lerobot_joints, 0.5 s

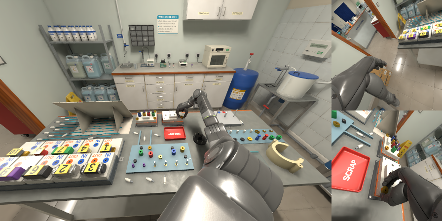R joints 21 50 28 56 63 -88 -68, 392 -636 77, 0 0 -100, 89 45 -1, 19, tips 16 29 125, 23 62 126, 6 63 126, -10 40 66, -21 39 59. L joints 66 105 -20 100 105 -98 4, 259 522 486, 0 0 -100, -100 0 0, 96, tips 15 12 123, 21 -106 124, 4 -106 125, -13 -107 122, -28 -104 102. Torso joints 384. Base. Head -48 38. Camera 46 -65 640, 53 -59 -61, -75 -67 0
{"right_j1.pos": 20.6, "right_j2.pos": 50.2, "right_j3.pos": 27.7, "right_j4.pos": 55.6, "right_j5.pos": 63.1, "right_j6.pos": -87.5, "right_j7.pos": -67.8, "right_grip.pos": 20, "right_thumb_x.pos": 16.1, "right_thumb_y.pos": 28.7, "right_thumb_z.pos": 125.0, "right_index_x.pos": 23.5, "right_index_y.pos": 62.1, "right_index_z.pos": 125.5, "right_middle_x.pos": 5.9, "right_middle_y.pos": 63.1, "right_middle_z.pos": 125.8, "right_ring_x.pos": -9.8, "right_ring_y.pos": 40.0, "right_ring_z.pos": 65.7, "right_little_x.pos": -21.5, "right_little_y.pos": 39.0, "right_little_z.pos": 59.4, "left_j1.pos": 66.0, "left_j2.pos": 105.4, "left_j3.pos": -19.6, "left_j4.pos": 99.7, "left_j5.pos": 105.1, "left_j6.pos": -97.8, "left_j7.pos": 4.5, "left_grip.pos": 100, "left_thumb_x.pos": 15.1, "left_thumb_y.pos": 12.0, "left_thumb_z.pos": 123.1, "left_index_x.pos": 21.1, "left_index_y.pos": -105.7, "left_index_z.pos": 124.2, "left_middle_x.pos": 4.0, "left_middle_y.pos": -106.2, "left_middle_z.pos": 125.3, "left_ring_x.pos": -12.5, "left_ring_y.pos": -106.9, "left_ring_z.pos": 121.5, "left_little_x.pos": -28.1, "left_little_y.pos": -104.4, "left_little_z.pos": 102.2, "t1.pos": 384.1, "forward.pos": 0.0, "left.pos": 0.0, "turn_left.pos": 0.0, "pan.pos": -48.2, "tilt.pos": 37.6}

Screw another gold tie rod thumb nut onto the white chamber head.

{"right_j1.pos": 9.3, "right_j2.pos": 40.3, "right_j3.pos": 36.4, "right_j4.pos": 79.8, "right_j5.pos": 40.1, "right_j6.pos": -77.2, "right_j7.pos": -21.4, "right_grip.pos": 0, "right_thumb_x.pos": 16.4, "right_thumb_y.pos": 44.1, "right_thumb_z.pos": 120.2, "right_index_x.pos": 22.4, "right_index_y.pos": 57.4, "right_index_z.pos": 123.5, "right_middle_x.pos": 5.8, "right_middle_y.pos": 59.0, "right_middle_z.pos": 122.8, "right_ring_x.pos": -9.9, "right_ring_y.pos": 40.3, "right_ring_z.pos": 61.9, "right_little_x.pos": -20.5, "right_little_y.pos": 39.6, "right_little_z.pos": 55.7, "left_j1.pos": 65.8, "left_j2.pos": 105.2, "left_j3.pos": -19.4, "left_j4.pos": 99.6, "left_j5.pos": 105.0, "left_j6.pos": -97.8, "left_j7.pos": 4.5, "left_grip.pos": 100, "left_thumb_x.pos": 15.1, "left_thumb_y.pos": 12.0, "left_thumb_z.pos": 123.1, "left_index_x.pos": 21.1, "left_index_y.pos": -105.6, "left_index_z.pos": 124.2, "left_middle_x.pos": 4.0, "left_middle_y.pos": -106.2, "left_middle_z.pos": 125.3, "left_ring_x.pos": -12.5, "left_ring_y.pos": -106.9, "left_ring_z.pos": 121.5, "left_little_x.pos": -28.1, "left_little_y.pos": -104.4, "left_little_z.pos": 102.2, "t1.pos": 383.9, "forward.pos": -0.1, "left.pos": 0.0, "turn_left.pos": 0.0, "pan.pos": -48.1, "tilt.pos": 37.5}
